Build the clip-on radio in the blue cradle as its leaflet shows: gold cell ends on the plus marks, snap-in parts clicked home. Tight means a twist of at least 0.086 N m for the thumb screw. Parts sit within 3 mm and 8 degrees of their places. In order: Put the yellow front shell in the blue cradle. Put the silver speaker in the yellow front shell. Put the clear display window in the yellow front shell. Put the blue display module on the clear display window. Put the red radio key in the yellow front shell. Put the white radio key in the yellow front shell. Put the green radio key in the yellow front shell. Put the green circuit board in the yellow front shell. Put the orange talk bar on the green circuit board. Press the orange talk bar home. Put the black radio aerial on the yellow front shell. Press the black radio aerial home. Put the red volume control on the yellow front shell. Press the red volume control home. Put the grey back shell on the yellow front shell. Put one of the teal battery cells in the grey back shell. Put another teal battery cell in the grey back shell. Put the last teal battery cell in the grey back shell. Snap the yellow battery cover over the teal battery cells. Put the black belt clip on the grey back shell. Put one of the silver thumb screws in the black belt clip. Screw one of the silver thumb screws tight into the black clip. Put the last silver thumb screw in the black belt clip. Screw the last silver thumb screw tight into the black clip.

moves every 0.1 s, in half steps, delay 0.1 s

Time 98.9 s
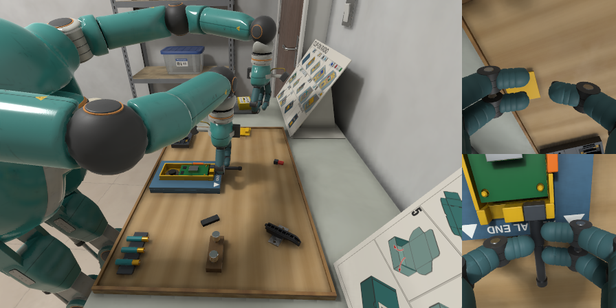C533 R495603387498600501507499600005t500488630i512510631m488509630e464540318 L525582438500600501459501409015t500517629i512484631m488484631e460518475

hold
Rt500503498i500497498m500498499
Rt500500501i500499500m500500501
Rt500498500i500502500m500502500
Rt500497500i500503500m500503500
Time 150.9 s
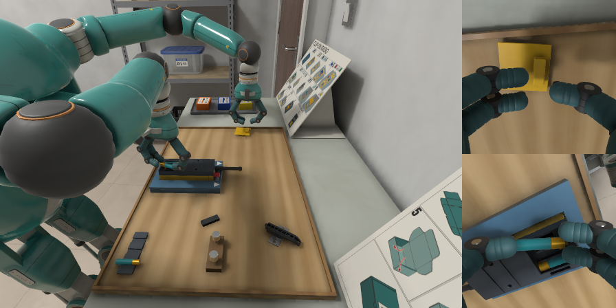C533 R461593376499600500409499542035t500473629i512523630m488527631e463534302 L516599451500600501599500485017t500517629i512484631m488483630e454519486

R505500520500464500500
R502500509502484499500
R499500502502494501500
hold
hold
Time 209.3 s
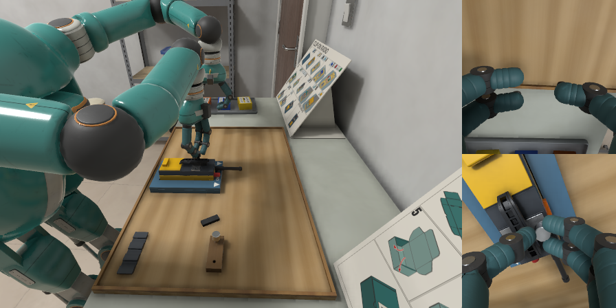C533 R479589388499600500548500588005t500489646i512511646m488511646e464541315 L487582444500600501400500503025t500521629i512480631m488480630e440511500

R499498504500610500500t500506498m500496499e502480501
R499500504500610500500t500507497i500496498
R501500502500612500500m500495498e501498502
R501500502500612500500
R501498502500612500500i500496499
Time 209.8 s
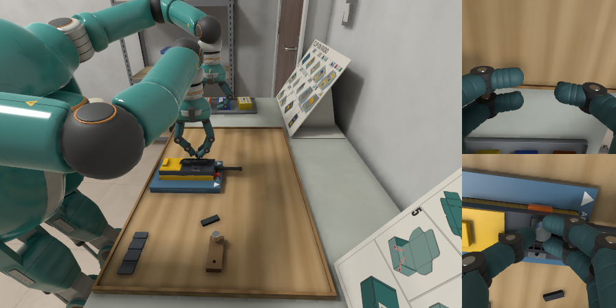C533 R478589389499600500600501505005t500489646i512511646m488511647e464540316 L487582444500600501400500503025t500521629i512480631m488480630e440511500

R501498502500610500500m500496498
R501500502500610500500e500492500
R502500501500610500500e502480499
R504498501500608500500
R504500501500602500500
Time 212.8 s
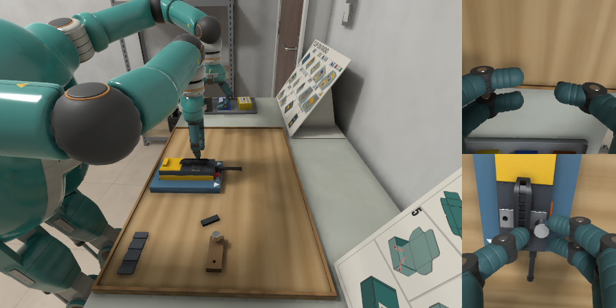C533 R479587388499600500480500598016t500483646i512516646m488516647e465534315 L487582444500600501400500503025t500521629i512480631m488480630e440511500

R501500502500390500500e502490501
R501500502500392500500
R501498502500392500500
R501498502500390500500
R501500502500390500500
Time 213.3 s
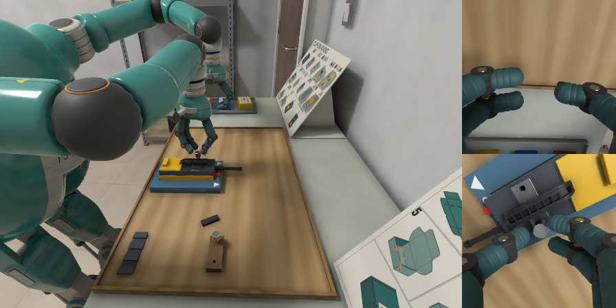C533 R480587389499600500406499535016t500483646i512516646m488516647e465533315 L487582444500600501400500503025t500521629i512480631m488480630e440511500

R501502502501390498500e499494502
R499502504501390498500
R499502502500390500500
R498506501500388500500
R498504501500390500500
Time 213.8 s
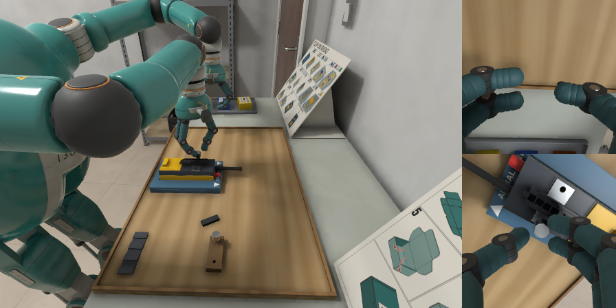C533 R480588389499600500422499438016t500483646i512516646m488516647e465532316 L487582444500600501400500503025t500521629i512480631m488480630e440511500

R498502501500400500500
R499502502500436500500e500492500
R500502500500476500500
hold
hold
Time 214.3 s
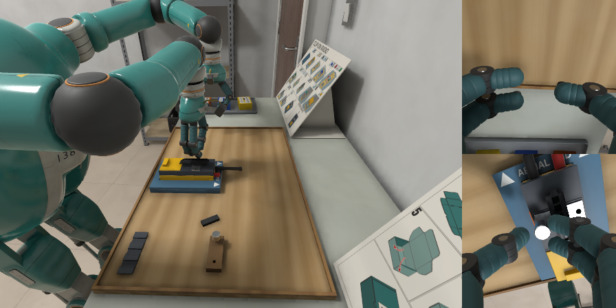C533 R479588390499600500470500405016t500483646i512516646m488516647e465532316 L487582444500600501400500503025t500521629i512480631m488480630e440511500

R500502500500504500500t500504500i500496500m500496500
R500506500500506500500t500505500m500495500
R500506500500506500500t500505500i500495500m500495500
R500502500500508500500t500501500i500499500m500499500
R500500500500512500500t500505498i500497499m500497499
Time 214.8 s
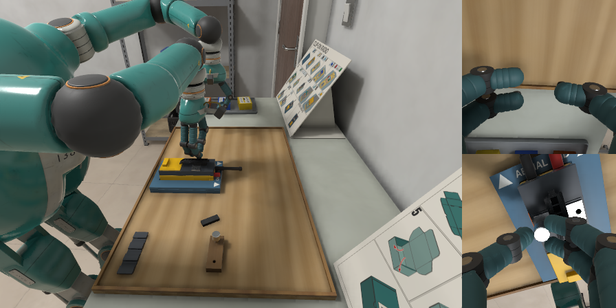C533 R479589390499600500466499406009t500487646i512513647m488512647e465532316 L487582444500600501400500503025t500521629i512480631m488480630e440511500

R500500500500522500500t500510495i500493497m500493497
R502500499500556500500t500511494i500492496m500491496
R502500499500590500500t500511496i500491497
R501500498500608500500t500510496
R501500496500610500500
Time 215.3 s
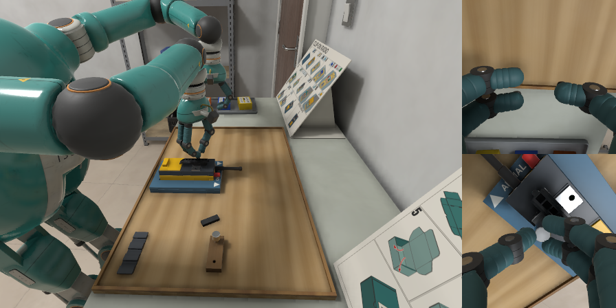C533 R480589389499600500424499435004t500489645i512511646m488510645e465533316 L487582444500600501400500503025t500521629i512480631m488480630e440511500

R501500496500610500500t500512494i500490496m500492497
R501500496500612500500t500513494e501498498
R499500498500612500500i500489496m500491497
R499500498500610500500t500515493i500488495m500490496
R499500498499610502500
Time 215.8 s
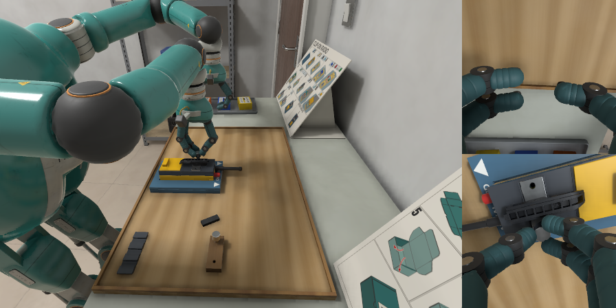C533 R480589389500600500405500531004t500489645i512511646m488509646e465534315 L487582444500600501400500503025t500521629i512480631m488480630e440511500

R499500498500610500500
R496500499500610500500e499502498
R496498499500610500500
R498498499500610500500
R498500499500612500500
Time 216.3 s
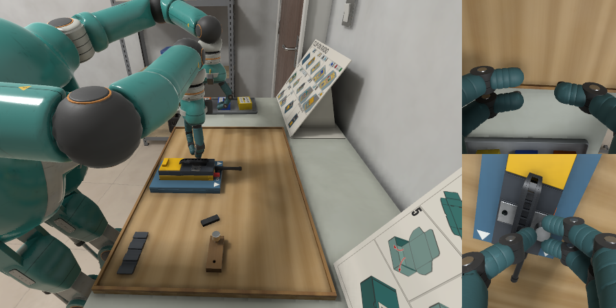C533 R479589388499600499467500594003t500489644i512511646m488509646e465535315 L487582444500600501400500503025t500521629i512480631m488480630e440510500

R498500501502612501500
R498500501502610501500e501502498
R498500501500610500500
R499498502500612500500
R499498502500610500500
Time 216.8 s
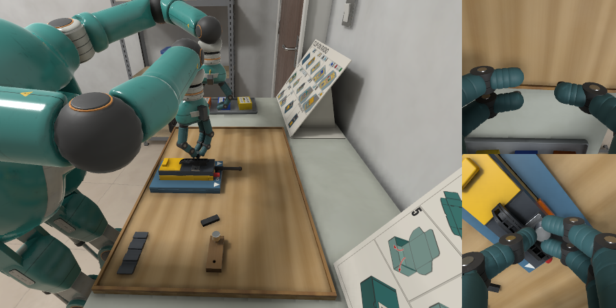C533 R479589388499600500564501577003t500489644i512511646m488509646e465537315 L487582444500600501400500503025t500521629i512480631m488480630e440511500

R499500502500610500500
R499500504500610500500
R501500504500612500500
R501500502500610500500e499504504
R501500502500610500500
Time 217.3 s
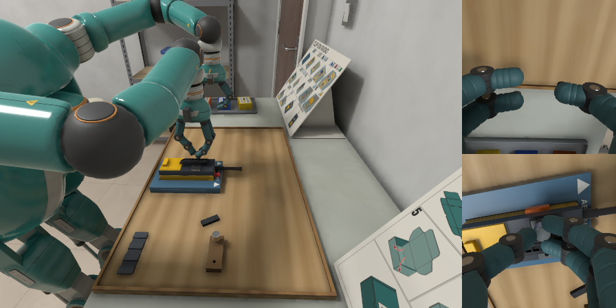C533 R478589389499600500597501475003t500489645i512511646m488509646e464540316 L487582444500600501400500503025t500521629i512480631m488480630e440511500

R501498502500612500500
R504500501500612500500
R504500501500612500500
R502500501500602500500e499504502
R502500501500566500500
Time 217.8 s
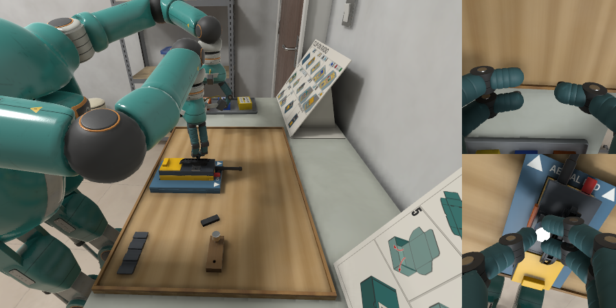C533 R479589390499600500538500407003t500489645i512511646m488509646e464543317 L487582444500600501400500503025t500521629i512480631m488480630e440511500

Ri500487494
hold
hold
R500494500500496500500t500507497i500493497m500495498
R500490500500492500500t500501500i500500501m500499500
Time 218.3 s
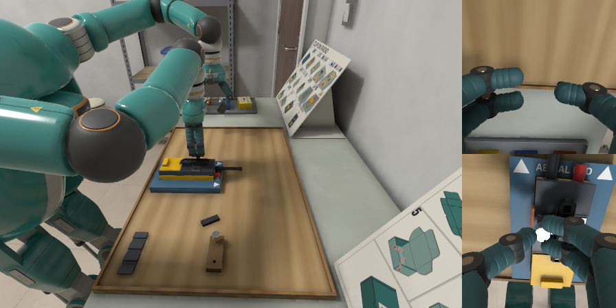C533 R479589390499600500510500400003t500489645i512510646m488509646e464543317 L487582444500600501400500503025t500521629i512480631m488480630e440511500

R500490500500480500500t500498500i500501500m500502500
R499492502500462500500t500497500i500502500m500503500
R498496499500432500500t500496500i500503499m500505500
R496498499500406500500t500496500i500504500m500505500
R499498498500394500500t500497500
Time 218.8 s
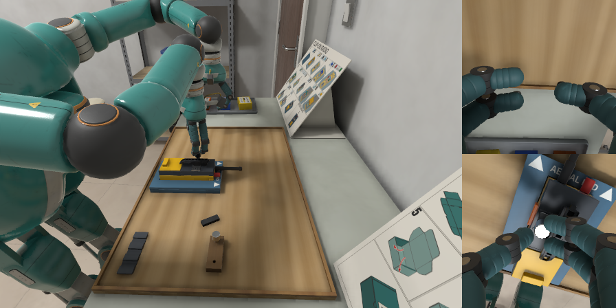C533 R479588390499600500539500408009t500486645i512513646m488512646e464541317 L487582444500600501400500503025t500521629i512480631m488480630e440511500

R499500498500392500500m500503501
R499502498500392500500t500498501e502486494
R499500498500390500500
R501498498500390500500i500501500
R501500498501390498500
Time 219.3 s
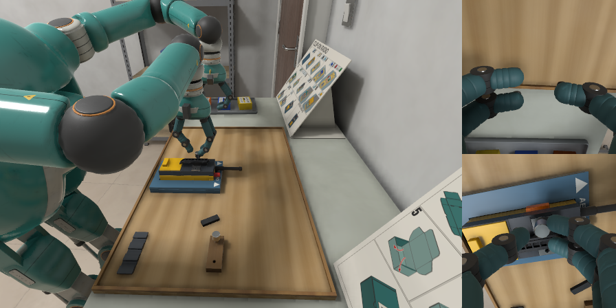C533 R478588389499600500599501484016t500483645i512515646m488516647e464538316 L487582444500600501400500503025t500521629i512480631m488480630e440511500

R501500498500390500500
R501500498500390500500
R501500498500392500500
R502500499500392500500e501488496
R502500499500390500500
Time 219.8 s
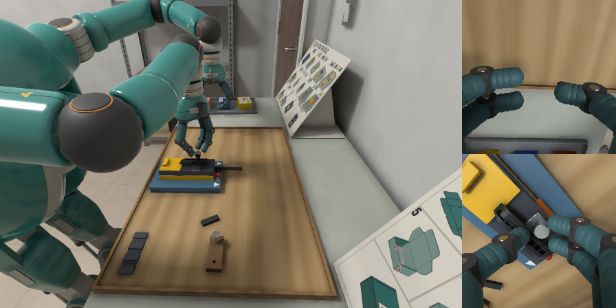C533 R478588388499600500566500575017t500482646i512516646m488516647e464537315 L487582444500600501400500503025t500521629i512480631m488480630e440511500

R502500499500392500500
R502500499500390500500
R504500501500390500500
R504500501500390500500
R501500502500390500500e501488502
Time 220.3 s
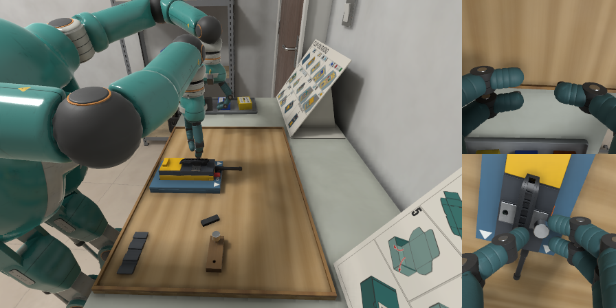C533 R479588388499600500471500596017t500482646i512516646m488516647e465535315 L487582444500600501400500503025t500521629i512480631m488480630e440511500

R501500502500392500500
R501500502501392498500
R501500502501390498500
R499500502500390500500
R499500502500390500500
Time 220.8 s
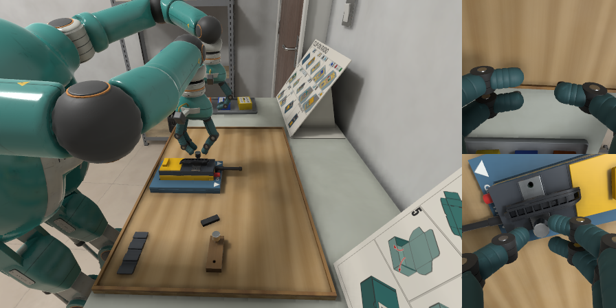C533 R480588389500600500403500525017t500482646i512516646m488516647e465534315 L487582444500600501400500503025t500521629i512480631m488480630e440511500

R499500502500392500500e501492502
R499502502500390500500
R499504502500390500500
R498504501501390498500
R498504501501400498500
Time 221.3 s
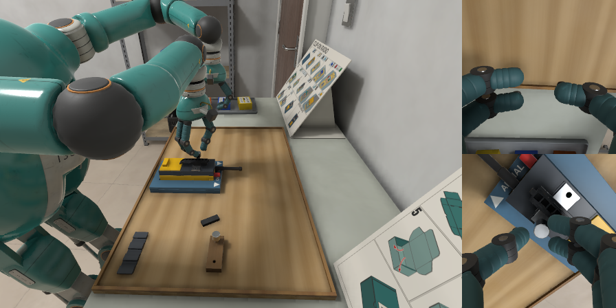C533 R479588389499600500436499423017t500482646i512516646m488516647e465533316 L487582444500600501400500503025t500521629i512480631m488480630e440511500

R498502501500436500500
hold
R500500500
hold
Rt500505500i500497501m500496500
R502504499500502500500t500506500i500496501m500495500
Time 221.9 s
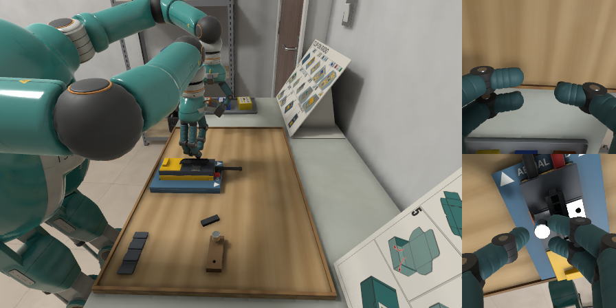C533 R479588390499600500469500405016t500482646i512516646m488516647e465533316 L487582444500600501400500503025t500521629i512480631m488480630e440511500

R502508499500506500500i500495500m500495500
R502506499500508500500t500502499i500498499m500499499
R500502500500508500500t500506497i500495498m500495498e499492502
R500502500500512500500t500512494i500491496m500491496
R500500500500522500500t500517492i500488495m500487495
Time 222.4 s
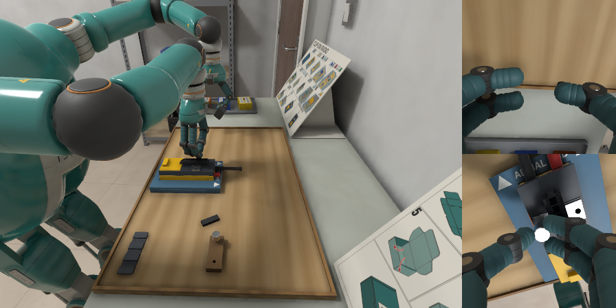C533 R479589390499600500463500407007t500488645i512512646m488512646e465533316 L487582444500600501400500503025t500521629i512480631m488480630e440511500

R501502498500556500500t500511496i500493498m500492497
R502500499500590500500t500510496
R501500498500606500500i500493497m500493497
R501502496500610500500t500512494i500491496m500491496
R501502496499610502500t500514494i500490496m500490496
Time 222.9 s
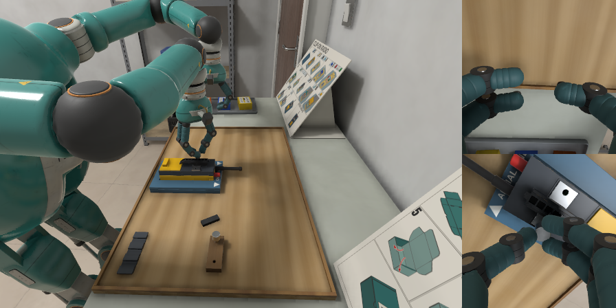C533 R480589389500600500412500452004t500490645i512511646m488510646e465534316 L487582444500600501400500503025t500521629i512480631m488480630e440511500

R501500498499610502500t500515493i500490496m500489496e500500500
R499500498500612500500
R499500498500610500500i500489496
R499502498500610500500t500513494i500490496m500491496
R499502498500610500500t500514493i500489495m500490495
